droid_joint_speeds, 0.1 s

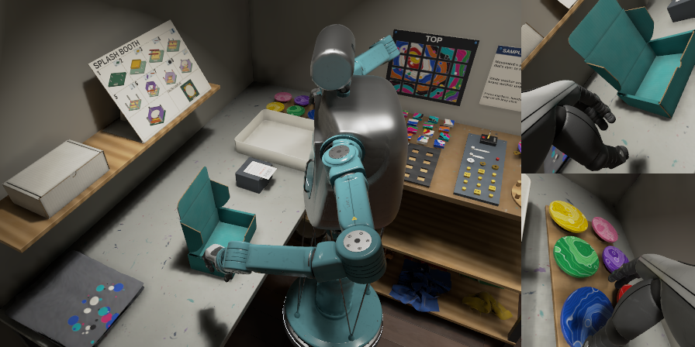R joints 86 132 -124 110 30 -32 82, 110 -666 73, 0 0 -100, 46 -89 0, 96, tips 15 -12 123, 21 105 124, 4 107 125. L joints 77 100 -89 113 116 -39 -44, 371 419 183, 7 -6 -100, -76 64 -9, 36, tips 15 -21 124, 21 -72 125, 4 -72 125. Torso joints 387. Base. Camera 134 1107 1129, 12 -76 -64, -99 -11 -5

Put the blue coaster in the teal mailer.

[0.33, -0.06, -0.36, -0.20, -0.25, 0.05, 0.10, 0.00, 0.000, 0.000, 0.000, 0.000, 0.000, 0.000, 0.000, 0.000, 0.000, 0.00, 0.00, 0.00, 0.00, 0.00, 0.00, 0.00, 0.62, 0.000, 0.000, 0.000, 0.000, 0.000, 0.000, 0.000, 0.000, 0.000, 0.000, 0.000, 0.000, 0.00]
